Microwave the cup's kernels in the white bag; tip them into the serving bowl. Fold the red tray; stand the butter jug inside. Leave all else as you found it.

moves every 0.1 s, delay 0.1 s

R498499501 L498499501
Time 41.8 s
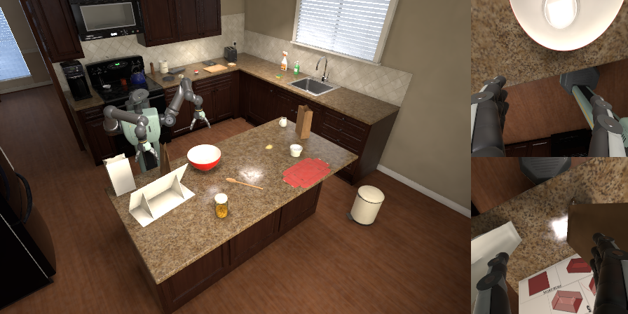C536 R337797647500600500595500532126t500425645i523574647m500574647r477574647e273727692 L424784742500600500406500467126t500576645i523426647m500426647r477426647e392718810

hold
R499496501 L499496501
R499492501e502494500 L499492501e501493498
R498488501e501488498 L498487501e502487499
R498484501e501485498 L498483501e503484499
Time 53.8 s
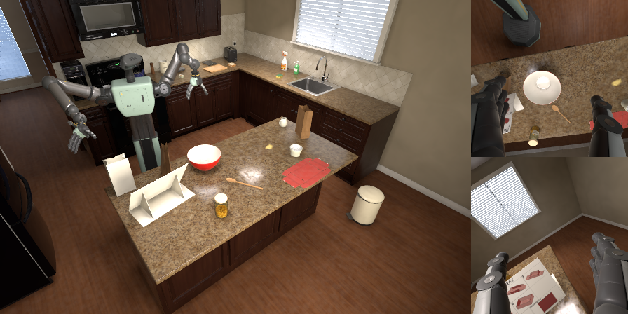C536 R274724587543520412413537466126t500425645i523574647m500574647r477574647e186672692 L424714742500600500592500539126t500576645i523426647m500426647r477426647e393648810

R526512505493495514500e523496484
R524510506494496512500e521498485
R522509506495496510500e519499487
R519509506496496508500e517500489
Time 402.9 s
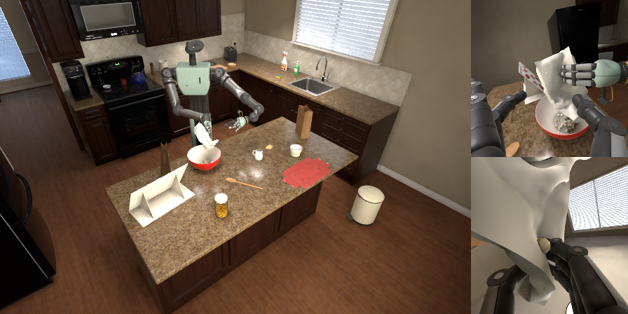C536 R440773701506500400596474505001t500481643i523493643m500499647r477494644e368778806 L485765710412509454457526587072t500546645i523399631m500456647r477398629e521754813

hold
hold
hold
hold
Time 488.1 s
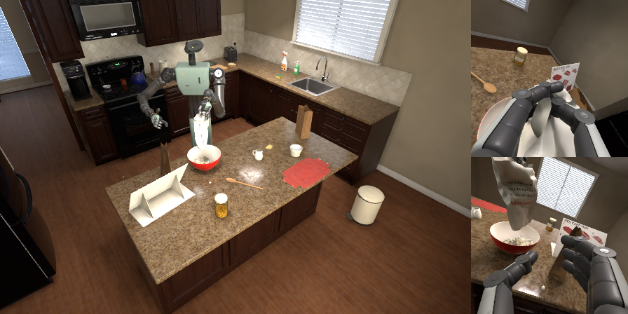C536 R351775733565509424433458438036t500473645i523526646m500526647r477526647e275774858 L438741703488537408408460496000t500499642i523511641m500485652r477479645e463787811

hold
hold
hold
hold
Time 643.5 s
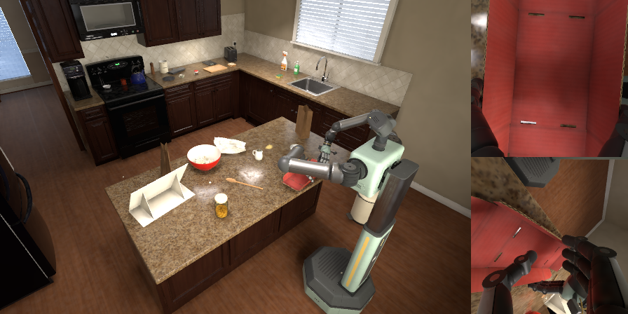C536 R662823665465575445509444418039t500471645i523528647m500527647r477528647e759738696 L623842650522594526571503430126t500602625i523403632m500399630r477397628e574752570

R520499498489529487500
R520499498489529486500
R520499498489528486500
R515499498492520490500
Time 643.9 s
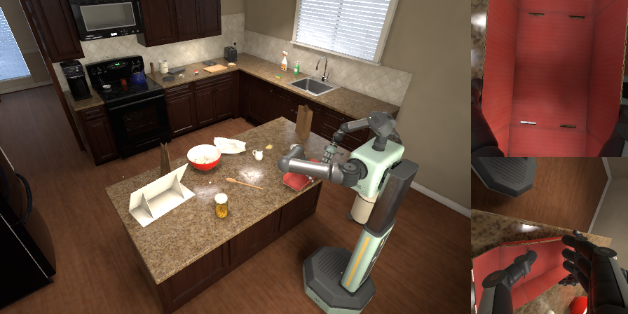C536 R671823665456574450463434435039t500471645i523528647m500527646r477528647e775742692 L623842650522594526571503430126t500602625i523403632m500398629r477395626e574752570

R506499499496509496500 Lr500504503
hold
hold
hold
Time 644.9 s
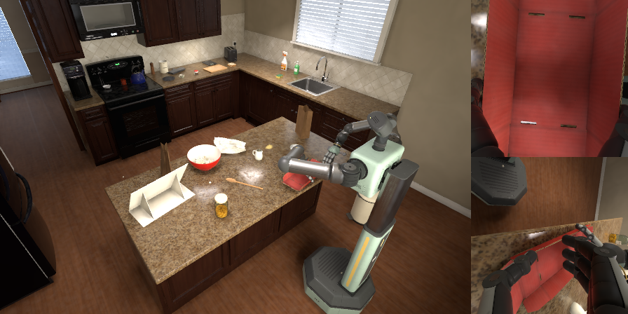C536 R675823664453574452446433449039t500471645i523528647m500527646r477528647e780743690 L622842650521594526571503430126t500602625i523403632m500399630r477397627e574752570

R500502499 Lt500496503r500499500
R499512499500500501500
R498522498499500502500 Lr500503502
R498527497499500503500e493509504 Lr500509508
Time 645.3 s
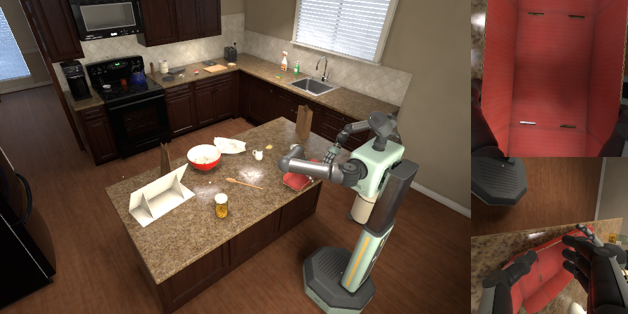C536 R675825664453574452447433449039t500471645i523528647m500527646r477528647e780744690 L623842650522594526571503430126t500602625i523402631m500397628r477391623e574752570

R497527499499500503500
R491519505499500502500
R483511512
R479505515
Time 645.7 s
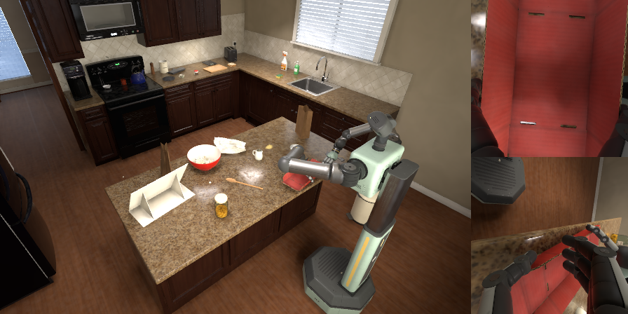C536 R673836665450571450449430450039t500471645i523528647m500527646r477528647e776748692 L623842650522594526571503430126t500601625i523402631m500398629r477394626e574752570

R477501514
R475499510
R473499504
R473499497
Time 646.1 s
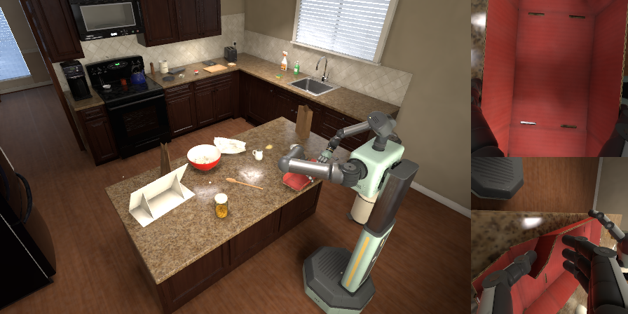C536 R663837671450571450449430450039t500471645i523528647m500527646r477528647e766749695 L623842650522594526571503430126t500601625i523402632m500398629r477394626e574752570

R475499490e477502503 Lt500498502
R479500483e479502503
R484500477e485503501
R490499474e491503500
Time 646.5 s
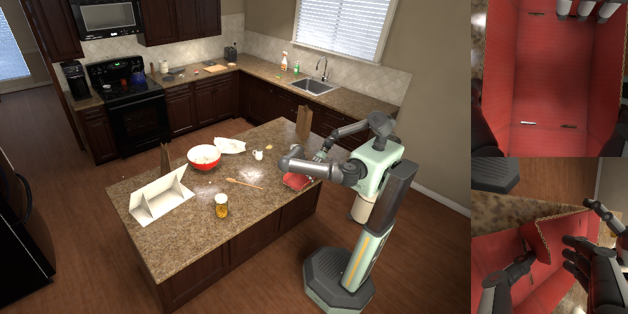C536 R652837668450571450449430450039t500470645i523528647m500527646r477528647e756750697 L623842650522594526571503430126t500601625i523402632m500398629r477394626e574752570

R496499478e495502500
R505499503500500501500e503498500
R514497529t500502499
R522489539
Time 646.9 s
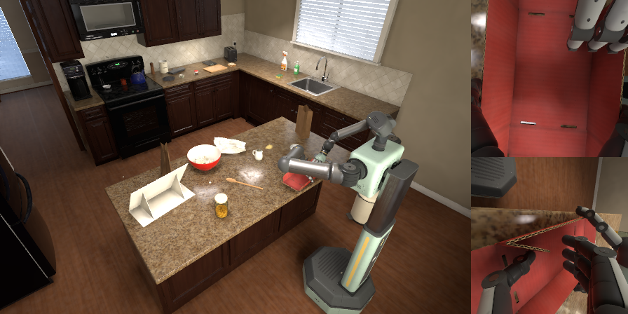C536 R650837662450571450450430450040t500469645i523528647m500527646r477528647e755750697 L622842650522594526571503429126t500602625i523402632m500398629r477395626e574752570

R523481535t500501500
R508474533
R490473534
R475482535
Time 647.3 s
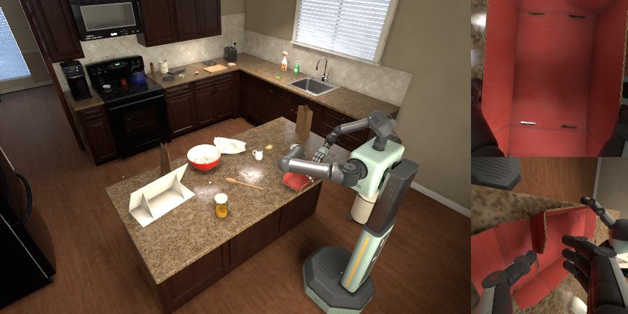C536 R658830678449571451450429450039t500471645i523528647m500527646r477528647e763746696 L623842650521594526571503429126t500602625i523402632m500398629r477395626e574752570

R467495534e458496505
R464500534e452498503 L502507496498499497500
R466504531
R476520520
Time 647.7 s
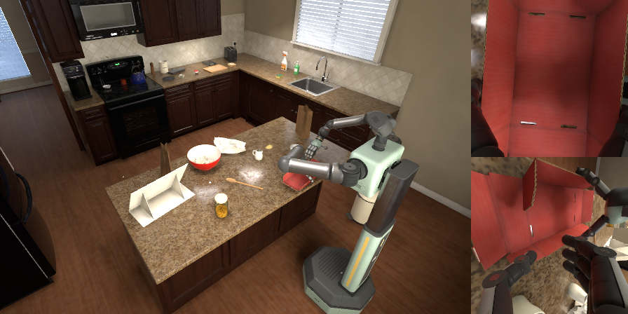C536 R647825692450571450450429450039t500471645i523528647m500527646r477528647e747743697 L623842650522594526571503429126t500602625i523402632m500398629r477395626e574752570

R489535507
R504528493
R514512483
R518502478 L503506495
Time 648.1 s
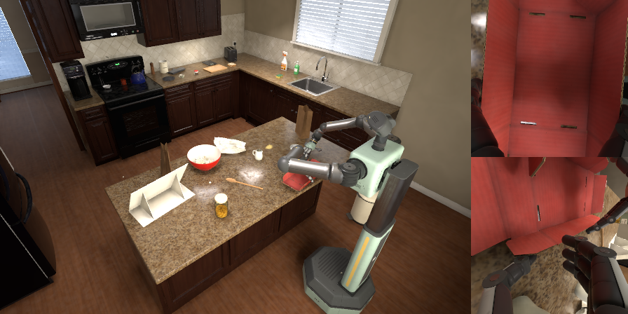C536 R639836698450571450450429450039t500471645i523528647m500527646r477528647e738749697 L622842650522594526571503430126t500602625i523402632m500398629r477395626e574752570

R517500476
R511500474
R505500473e508498500
R497500473e500499500
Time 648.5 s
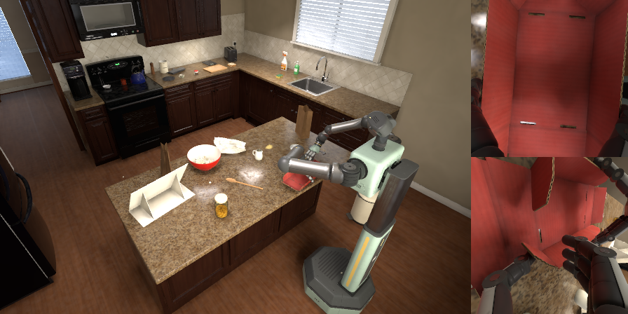C536 R645837689450571451450429450039t500471645i523528647m500527646r477528647e747750697 L623842650521594526571503430126t500602625i523402632m500398629r477395626e574752570

R490500474
R484499478
R479499482
R475500488
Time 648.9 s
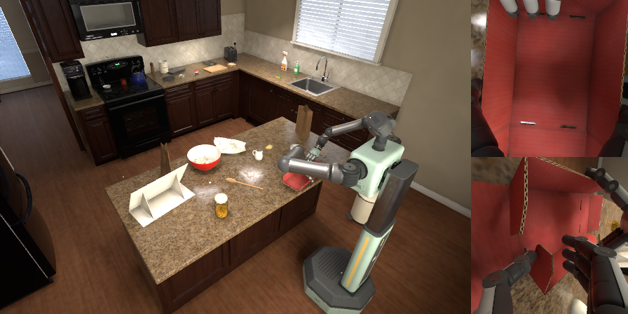C536 R642837678450571451450430450039t500471645i523528647m500527646r477528647e746750697 L623842650521594526571503430126t500602625i523402632m500398629r477395626e574752570

R478500494
R500499502
R525498509t500500499
R536496516501501499500
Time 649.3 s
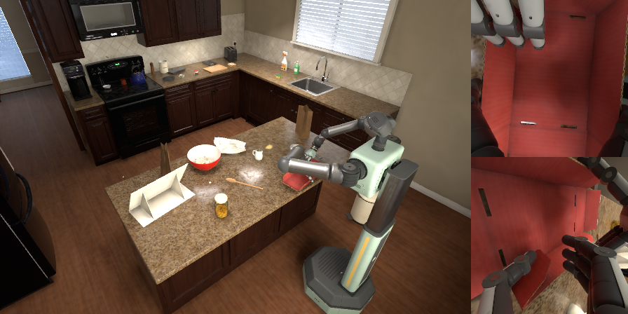C536 R635837676450571450450430450039t500470645i523528647m500527646r477528647e741752697 L622842650522594526571503430126t500602625i523402632m500398629r477395626e574752570

R534494520502500498500e521488501
R531491520504500496500e517483501 Lt500498502r500506505
R531488518506500494500t500500501
R533487516508500492500
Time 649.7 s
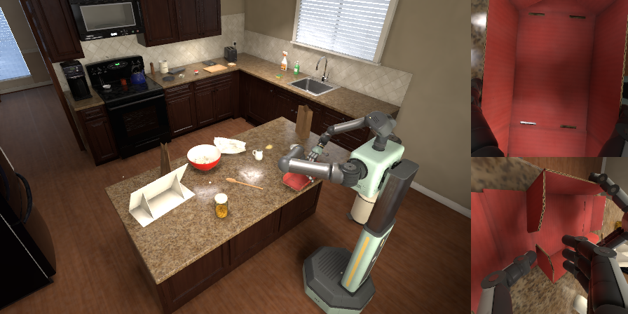C536 R650835684452574453447433448039t500471644i523528647m500527646r477528647e752747697 L623842650521594526571503430126t500602625i523402632m500398629r477395626e574752570

R533489515509499491500
R531496516510499490500
R526507516510500489500
R516521511508500491500e488498501
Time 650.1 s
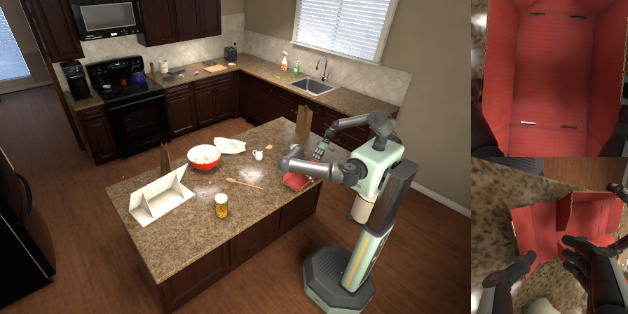C536 R665831691462585464440447440039t500470645i523528647m500527646r477528647e759739696 L623842650521594526571504430126t500602625i523403632m500398629r477395626e574752570

R507529506505500495500e486506502
R502521502e489507501
R501507500501500499500
R500499499
